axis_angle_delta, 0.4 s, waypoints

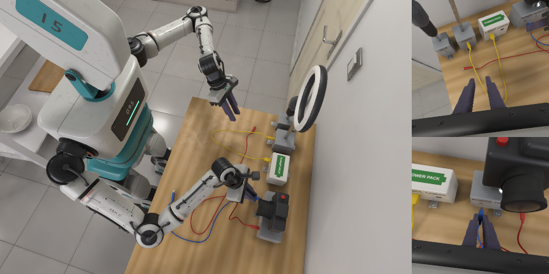R 615 -97 903, 50 0 -87, -1 -100 0, 12. L 470 192 1001, 45 -12 -88, -26 -97 0, 28. Base. Camera 514 -341 1827, -14 43 -89, 96 27 -2

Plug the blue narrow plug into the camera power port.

right position: 0.7 0.3 0.1; rotation: 0.02 -1.00 -0.01 0.5; gripper: 0.0
left position: 0.0 0.0 0.0; rotation: 0.37 0.10 -0.93 0.2
base: 0.0 0.0 0.0
